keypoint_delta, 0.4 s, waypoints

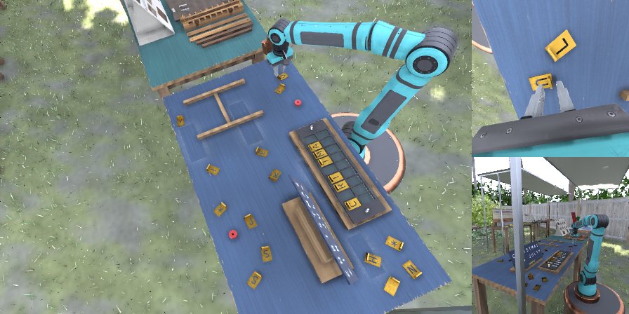R 105 1024 1031, 0 100 0, -89 0 -46, 24. Base. Camera 1918, -9 87 49, 99 10 0

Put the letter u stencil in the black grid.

R500523499 B500500500
